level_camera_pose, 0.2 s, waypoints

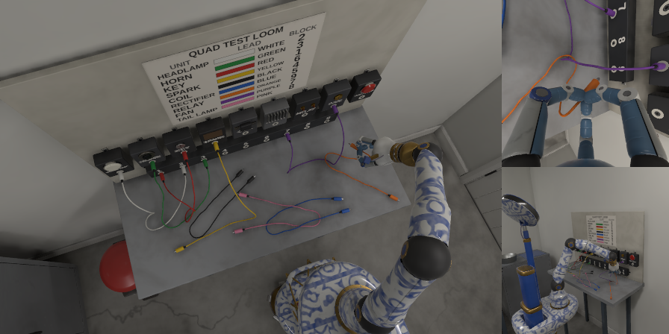R 366 1081 428, -49 78 39, 24 -30 92, 0, tips 0 -8 134, 5 3 131, -8 6 134. Base. Camera 1225, 0 95 32, 100 0 0
R591770357451578539524470592000t500500500i500500500m500500500 B500500500

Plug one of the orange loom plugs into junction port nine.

R590774355456575549540467586015t500518484i480488480m523485475
